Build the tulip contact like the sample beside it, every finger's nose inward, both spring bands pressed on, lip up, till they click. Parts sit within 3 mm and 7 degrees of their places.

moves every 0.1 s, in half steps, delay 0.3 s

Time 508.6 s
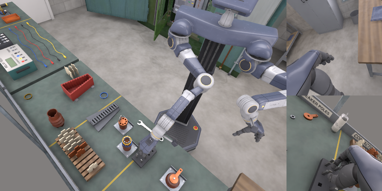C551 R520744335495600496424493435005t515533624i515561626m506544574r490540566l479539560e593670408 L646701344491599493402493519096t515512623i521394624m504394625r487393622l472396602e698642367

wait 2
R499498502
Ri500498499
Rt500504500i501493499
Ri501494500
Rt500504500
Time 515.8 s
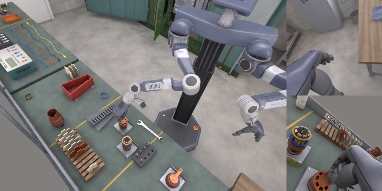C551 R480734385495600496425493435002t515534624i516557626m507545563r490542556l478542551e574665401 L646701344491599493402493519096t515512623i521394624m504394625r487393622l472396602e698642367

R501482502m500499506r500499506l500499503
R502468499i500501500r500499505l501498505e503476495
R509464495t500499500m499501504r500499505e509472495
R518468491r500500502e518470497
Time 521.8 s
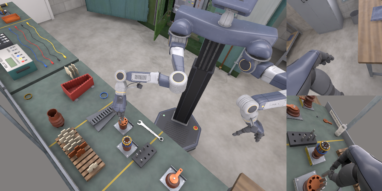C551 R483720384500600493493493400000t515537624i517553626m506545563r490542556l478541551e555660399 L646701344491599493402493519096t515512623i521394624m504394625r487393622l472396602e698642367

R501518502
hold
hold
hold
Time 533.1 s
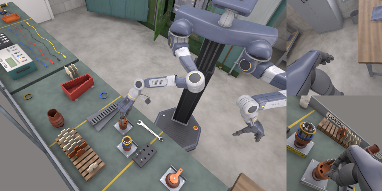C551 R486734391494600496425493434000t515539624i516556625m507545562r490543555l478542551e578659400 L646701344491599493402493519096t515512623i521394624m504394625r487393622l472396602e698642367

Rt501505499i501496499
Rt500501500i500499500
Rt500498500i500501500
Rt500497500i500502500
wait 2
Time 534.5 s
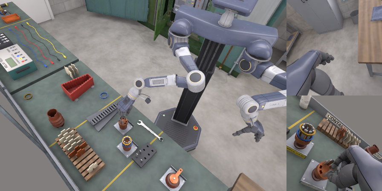C551 R487730391494600496425493434004t515533624i515561625m507543571r490541562l478539556e578656400 L646701344491599493402493519096t515512623i521394624m504394625r487393622l472396602e698642367

R528496443m500500501
R537504424e529472507
R544510409e525466508
R549510404
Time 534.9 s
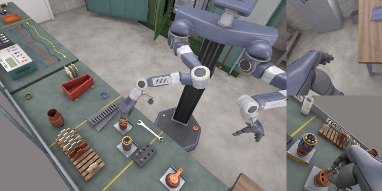C551 R490725384494600496425493434004t515533624i515561625m506544574r490541566l479539559e581651400 L646701344491599493402493519096t515512623i521394624m504394625r487393622l472396602e698642367

R549514404
R547520405
R543526412
R536532426
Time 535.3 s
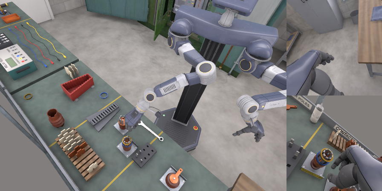C551 R501728361494600496425493434004t515533624i515561625m506544574r490541566l479539559e587643402 L647701344491599493402493519096t515512623i521394624m504394625r487393622l472396602e698642367

R527536447e495540497
R518536466e498546499
R510536483e496542499
R504538493
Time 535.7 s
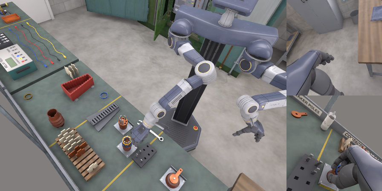C551 R510735344494600496425493434004t515533624i515561625m506544574r490541566l479539559e586646402 L646701344491599493402493519096t515512623i521394624m504394625r487393622l472396602e698642367

R502536499
R501530502
R499518502
R499508504
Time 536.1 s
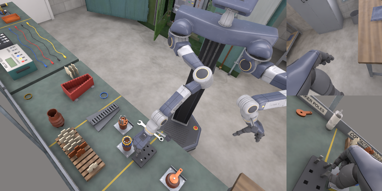C551 R511743341494600496425493434004t515533624i515561625m506544574r490541566l479539559e586654402 L647701344491599493402493519096t515512623i521394624m504394625r487393622l472396602e698642367

hold
hold
hold
hold
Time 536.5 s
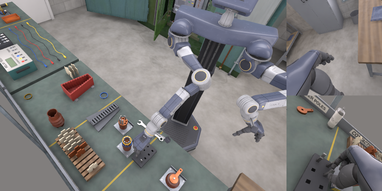C551 R512746341494600496425493434004t515533624i515561625m506544574r490541566l479539559e585656402 L646701344491599493402493519096t515512623i521394624m504394625r487393622l472396602e698642367

R497498503
hold
hold
R499498504
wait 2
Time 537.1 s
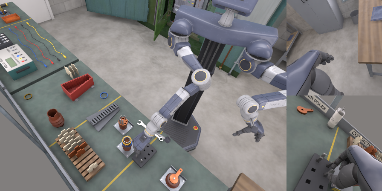C551 R511746341494600496425493434004t515533624i515561625m506544574r490541566l479539559e585656402 L647701344491599493402493519096t515512623i521394624m504394625r487393622l472396602e698642367

Rt500504500i500497500
Ri500496500
Rt500504500i500496500
Rt500504500i500495500
Rt500504500
Rt500501500i500499500
Rt501505498i501495498m500500499r500500499l500501499
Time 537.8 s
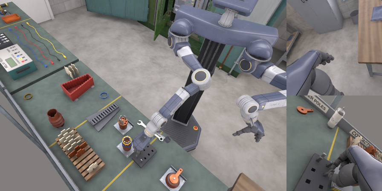C551 R511746341494600496425493434000t515537624i516557625m506544574r490541566l479539559e585656402 L646701344491599493402493519096t515512623i521394624m504394625r487393622l472396602e698642367

Rt501509497i502490496m500500497r500500497l500500498
R499496504t501511496i502489496l501500497
R499482504m500500497r500500497l501500497
R499464504t501511496i501489496m500500497r500500497
R496448509498498499500m500500497r500500497l500500498e499452496
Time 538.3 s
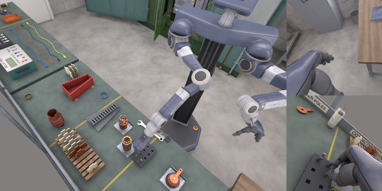C551 R511746341494600496425493434000t515538624i516555625m506544572r490541564l479539558e585656402 L646701344491599493402493519096t515512623i521394624m504394625r487393622l472396602e698642367

R492442517500494500500i502489496m500500497r500500497l500500498e493438496 Le498502499
R482448532500488500500e489448497
R476458548502482499500m500500497r500501497l500501498e498472501
R464464566502476499500e504508501
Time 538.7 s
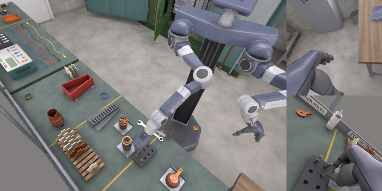C551 R511738342495600495426493434000t515539624i516555625m506544569r490540561l479539555e585646401 L647701344491599493402493519096t515512623i521394624m504394625r487393622l472396602e698642367

R460466575500468500500m500500497r500501498l500501498e499530498
R454464583498462501500e477526492
R449460588498460501500m500501498r500501499l500501499e448512485
R449460595499460498500e429506484
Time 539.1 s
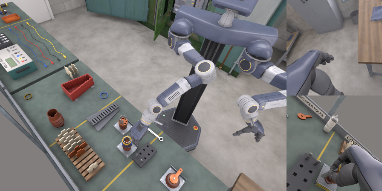C551 R505729353496600496436494423000t515539624i516555625m506544566r490541558l479540553e586646402 L646701344491599493402493519096t515512623i521394624m504394625r487393622l472396602e698642367

R449462595499460498500e415500484
R450468592500460500500m500500499r499501499l500501500e405500486
R455474587500462500500e399502494
R464484574501468498500
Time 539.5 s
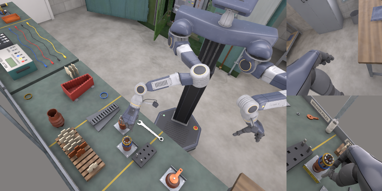C551 R496721369497600494458493410000t515539624i516555625m506545564r490542557l478541551e577647399 L647701344491599493402493519096t515512623i521394624m504394625r487393622l472396602e698642367

R472496557501476498500
R479514539499484498500
R486530526500490500500
R493542514500494500500
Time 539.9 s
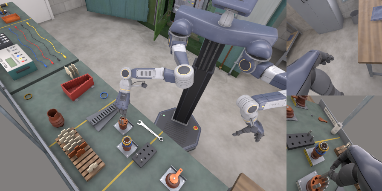C551 R485715388499600493486493401000t515539624i516555625m506545563r490543556l478542551e554648398 L646701344491599493402493519096t515512623i521394624m504394625r487393622l472396602e698642367

R500548506e488522503
R501542504
R501530502
R501516502
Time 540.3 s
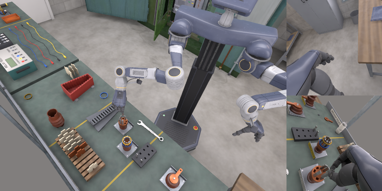C551 R483723393500600493493493401000t515539624i516555625m506545563r490543556l478542551e549654399 L646701344491599493402493519096t515512623i521394624m504394625r487393622l472396602e698642367

hold
hold
hold
hold
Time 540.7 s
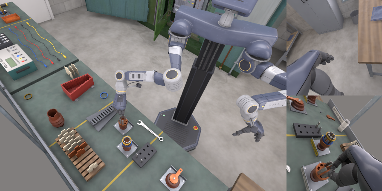C551 R483729393500600493493493401000t515539624i516555625m506545563r490543556l478542551e548656399 L646701344491599493402493519096t515512623i521394624m504394625r487393622l472396602e698642367

hold
hold
R502498501
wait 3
R498500501
R498502501
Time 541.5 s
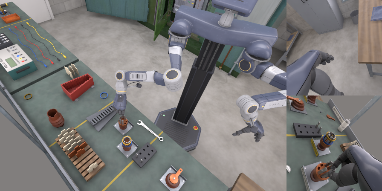C551 R483728393499600493493493401000t515539624i516555625m506545563r490543556l478542551e549656399 L646701344491599493402493519096t515512623i521394624m504394625r487393622l472396602e698642367

R498504501
R498506501
R501506502t503510497
R501506502
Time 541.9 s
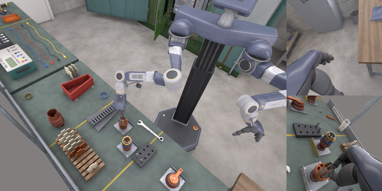C551 R483729392500600493493493401000t515539624i516555625m506545563r490543556l478542551e548656399 L646701344491599493402493519096t515512623i521394624m504394625r487393622l472396602e698642367

R501506502
R501508502
R501510504
R501510504
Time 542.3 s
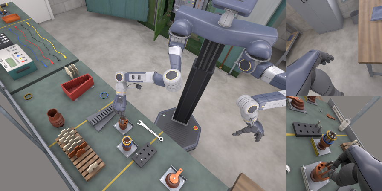C551 R483731392499600493493493401000t516538624i516555625m506545563r490543556l478542551e548657399 L646701344491599493402493519096t515512623i521394624m504394625r487393622l472396602e698642367

R501510502t501511496
R498508501
R499506502
R501504504
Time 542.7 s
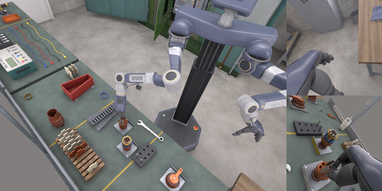C551 R483733392500600493493493401000t516538624i516555625m506545563r490543556l478542551e548659400 L646701344491599493402493519096t515512623i521394624m504394625r487393622l472396602e698642367

hold
R501500502
hold
Rt501506498i501493498
